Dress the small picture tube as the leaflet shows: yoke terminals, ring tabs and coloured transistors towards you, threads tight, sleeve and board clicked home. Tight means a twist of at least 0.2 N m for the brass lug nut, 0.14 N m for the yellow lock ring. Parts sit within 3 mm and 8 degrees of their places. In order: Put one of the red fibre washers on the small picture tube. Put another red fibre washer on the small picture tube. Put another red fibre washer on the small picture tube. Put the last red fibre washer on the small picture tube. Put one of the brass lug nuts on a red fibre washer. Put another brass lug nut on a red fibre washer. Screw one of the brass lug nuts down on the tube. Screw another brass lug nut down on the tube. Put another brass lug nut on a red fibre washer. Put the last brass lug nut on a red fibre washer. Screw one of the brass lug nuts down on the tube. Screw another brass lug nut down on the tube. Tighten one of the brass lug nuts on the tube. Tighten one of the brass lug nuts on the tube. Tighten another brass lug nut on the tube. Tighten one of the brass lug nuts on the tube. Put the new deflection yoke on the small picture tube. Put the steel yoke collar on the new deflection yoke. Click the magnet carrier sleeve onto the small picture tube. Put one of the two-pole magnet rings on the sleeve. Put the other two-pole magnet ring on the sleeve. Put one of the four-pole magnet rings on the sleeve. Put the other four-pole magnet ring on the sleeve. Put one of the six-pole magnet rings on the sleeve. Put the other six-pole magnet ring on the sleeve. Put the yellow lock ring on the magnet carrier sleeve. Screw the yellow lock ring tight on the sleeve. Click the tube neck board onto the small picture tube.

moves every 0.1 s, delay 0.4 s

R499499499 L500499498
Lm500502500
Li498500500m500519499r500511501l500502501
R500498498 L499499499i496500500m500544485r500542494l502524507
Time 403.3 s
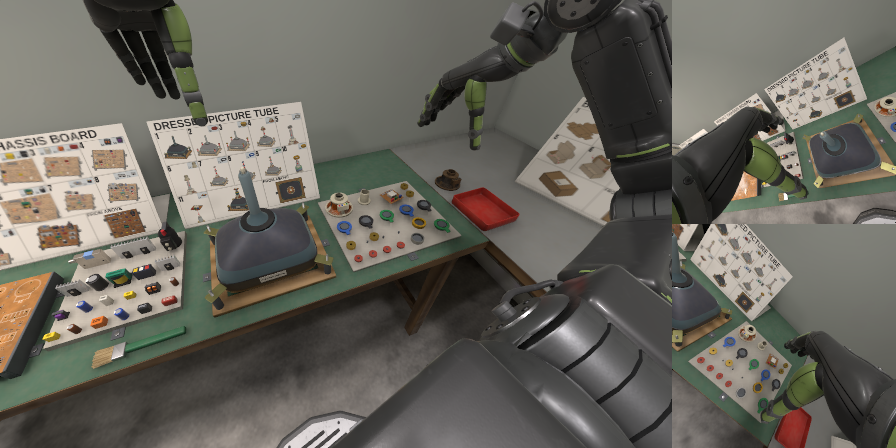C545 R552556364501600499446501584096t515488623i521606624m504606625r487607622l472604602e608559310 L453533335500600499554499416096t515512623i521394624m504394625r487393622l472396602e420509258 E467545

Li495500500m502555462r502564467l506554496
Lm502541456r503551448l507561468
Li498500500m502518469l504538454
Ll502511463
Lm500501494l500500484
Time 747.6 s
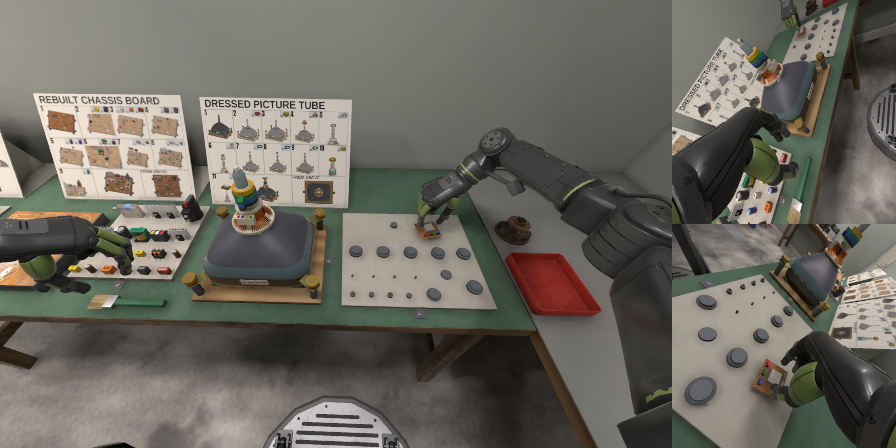C547 R564625363500600500402500481020t515522625i515571625m507543574r490540566l479539560e598566299 L406593304499600500427499432041t515481624i524425625m507425625r490460566l478460559e369557218 E502547

R500500499
hold
hold
hold
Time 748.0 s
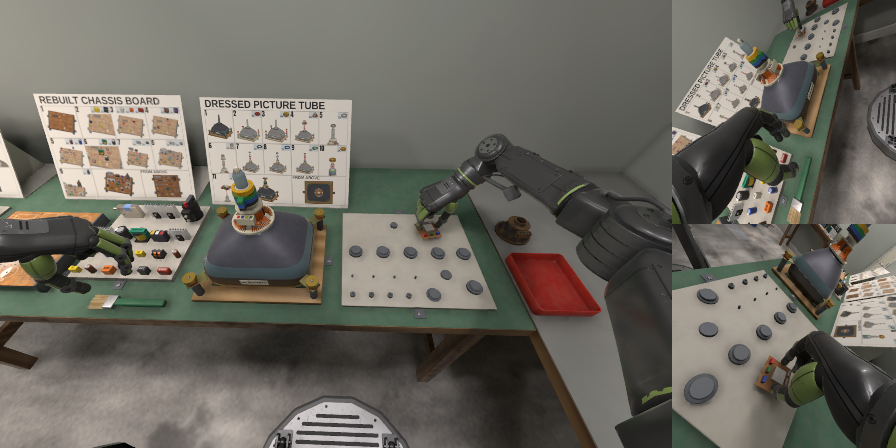C547 R564628363500600500402500481020t515522625i515571625m507543574r490540566l479539560e598568300 L406594304499600500427499432041t515481624i524425625m507425625r490460566l478460559e369557218 E502547

R501500499
R501502499
R501503499
R501503500
R501502500
R501499499
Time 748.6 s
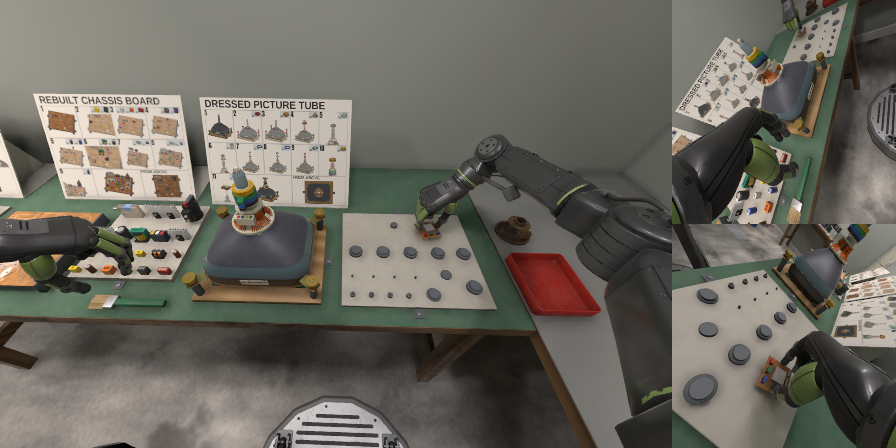C547 R563629363500600500402500481020t515522625i515571625m507543574r490540566l479539560e598568300 L406594304499600500427499432041t515481624i524425625m507425625r490460566l478460559e369557218 E502547

hold
hold
hold
hold
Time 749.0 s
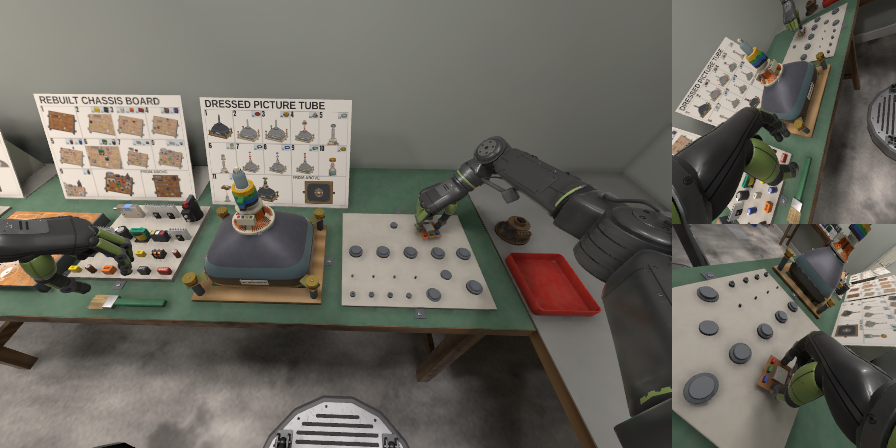C547 R564630363500600500402500481020t515522625i515571625m507543574r490540566l479539560e597569300 L406594304499600500427499432041t515481624i524425625m507425625r490460566l478460559e369557218 E502547

hold
Rt500507499i500496500
R500500500
Rt500506500i500496500
Rt500501500i500495500
Rt499498500
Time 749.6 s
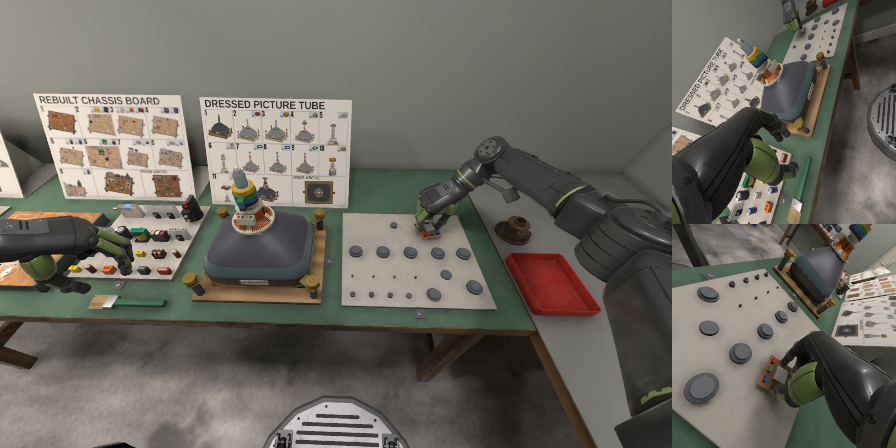C547 R564629363501600500402500481020t515522625i515571625m507543574r490540566l479539560e598569300 L406594304499600500427499432041t515481624i524425625m507425625r490460566l478460559e369557218 E502547

Rt500498500i501495500
Ri501495500
Ri500495500
Rt500501500i500499500
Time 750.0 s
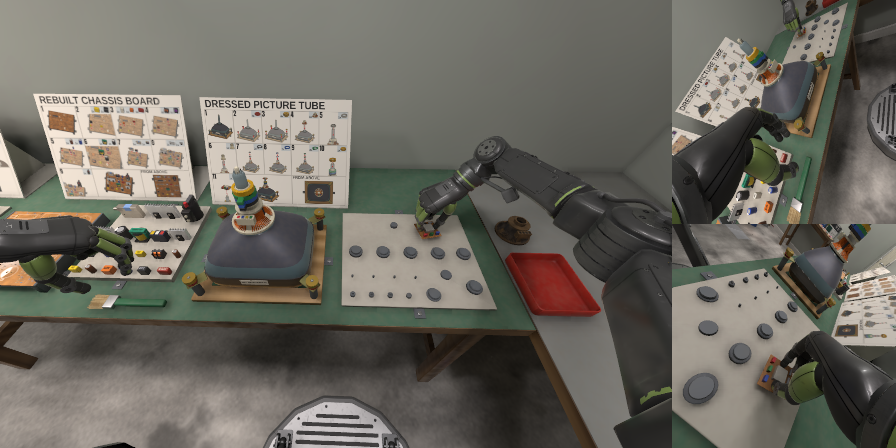C547 R563629363500600500402500481012t515528624i515566625m507543574r490540566l479539560e597569300 L406594304499600500427499432041t515481624i524425625m507425625r490460566l478460559e369557218 E502547

Rt501509498i501493498m500500499r500500498l500500499
R501498499t501517496i502486495m500500497r500500497l501500497
R501491499t502522494i503481493
R500481499501500501500t501520494m500500497r500500497l501501497
